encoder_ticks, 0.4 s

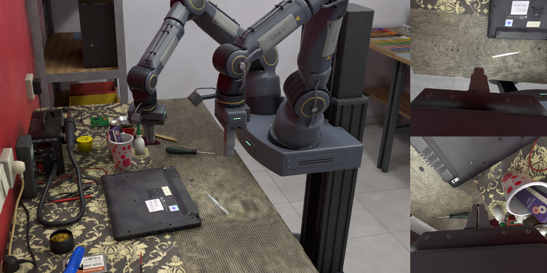R joints -25 60 6 78 -33 70 -19, 481 -12 106, -11 -24 -96, 93 -37 -1, 3. L joints -3 3 -26 111 -20 59 -14, 340 384 233, 0 1 -100, 0 -100 -1, 0. Torso joints 499. Base. Camera 653 1405 747, -22 -89 -41, -97 24 1
1767,2730,2112,2935,1669,2844,1829,3,2016,2083,1750,3314,1816,2722,1890,0,499,0,0,2048

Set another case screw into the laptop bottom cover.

1733,2898,2125,2704,1656,2898,1754,0,2016,2082,1750,3314,1816,2723,1890,0,499,0,0,2048
